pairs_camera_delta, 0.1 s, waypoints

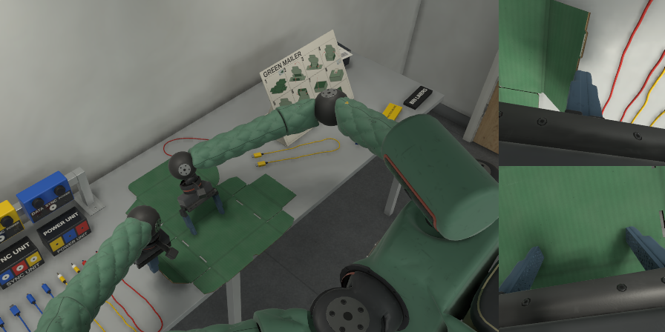R -136 177 1629, 33 86 39, -71 50 -50, 110. L -274 292 1444, 0 71 71, -71 50 -50, 0. Base. Camera 1296, 0 -71 -71

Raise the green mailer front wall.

R: position x=+1 y=+7 z=+5 rotation rx=+0.2 ry=-0.1 rz=+0.2 grip=+1 | L: position x=+22 y=-18 z=+15 rotation rx=+0.5 ry=+0.4 rz=-0.1 grip=+1 | base forward=+0 left=+0 turn_left=+0.0
